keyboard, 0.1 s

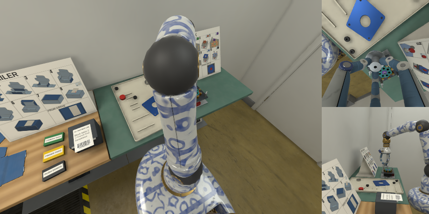R 83 453 498, -1 100 0, 63 0 77, 22, tips 0 -19 146, 17 10 146, -16 10 146. Base. Camera 613, 0 80 60, 100 0 0

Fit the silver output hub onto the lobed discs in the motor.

> d23 r1 w5 x15
